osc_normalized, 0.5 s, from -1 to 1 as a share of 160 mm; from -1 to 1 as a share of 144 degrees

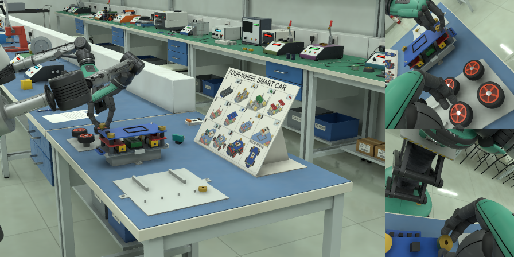R 525 -57 123, 0 0 -100, -88 47 0, 16, tips 15 31 124, 24 63 125, 6 61 125, -10 42 56, -22 42 51. L 568 233 137, -1 0 -100, 0 100 0, 31, tips 15 -23 124, 24 -70 125, 6 -70 125, -10 -40 66, -22 -39 60. Base. Camera 16 -1727 583, 43 86 -27, 89 -45 -1

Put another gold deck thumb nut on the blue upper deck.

[0.000, -0.001, -0.038, 0.000, 0.000, 0.000, 0.98, -0.004, -0.026, 0.008, 0.003, 0.008, 0.005, 0.001, 0.012, 0.008, 0.000, 0.000, 0.000, 0.000, 0.000, 0.000, 0.000, 0.000, 0.000, 0.000, 0.000, 0.000, 0.35, 0.000, 0.000, 0.000, 0.000, 0.000, 0.000, 0.000, 0.000, 0.000, 0.000, 0.000, 0.000, 0.000, 0.000, 0.000, 0.000, 0.000, 0.000]
